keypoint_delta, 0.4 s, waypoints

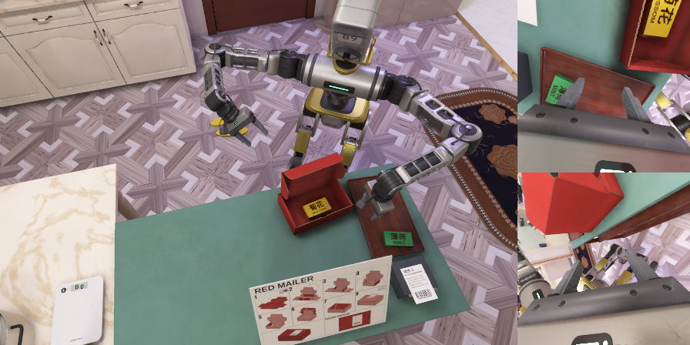R -38 962 732, 66 71 -25, -74 66 -9, 79. L 367 1056 476, -2 100 5, -26 -5 96, 68. Base. Camera 1960, -3 86 51, 100 3 0

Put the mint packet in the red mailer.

R500500500 L602522436530505489480496491 B500500500
